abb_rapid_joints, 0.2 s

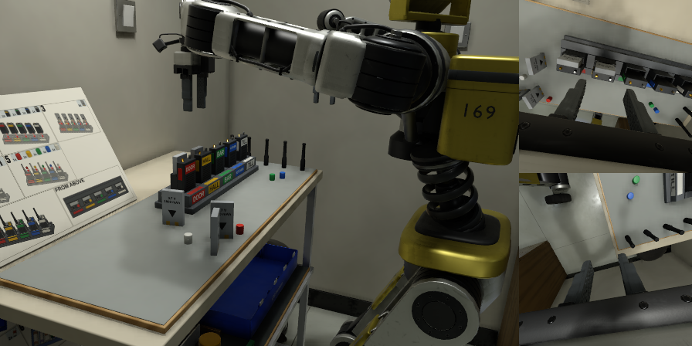R joints 115 77 -98 118 -77 102 -53, 351 -334 1039, 0 0 -100, 100 10 0, 36. L joints 100 2 -88 51 -83 98 59, 542 8 1038, 0 0 -100, 16 -99 0, 54. Torso joints 394. Base. Camera -106 835 1180, 47 -84 -28, -87 -50 4
T_ROB_R: MoveAbsJ [115.2,77.0,-97.5,118.1,-77.0,102.3,-53.4], vmax, fine, tool0;
T_ROB_R: g_MoveTo 36.2;
T_ROB_L: MoveAbsJ [100.4,2.1,-88.0,51.4,-83.4,98.2,59.1], vmax, fine, tool0;
T_ROB_L: g_MoveTo 54.2;
Set_torso [394.1];
Set_base [0.0,0.0,0.0];

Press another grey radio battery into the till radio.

T_ROB_L: MoveAbsJ [100.4,2.1,-88.0,51.3,-83.4,98.1,59.0], vmax, fine, tool0;
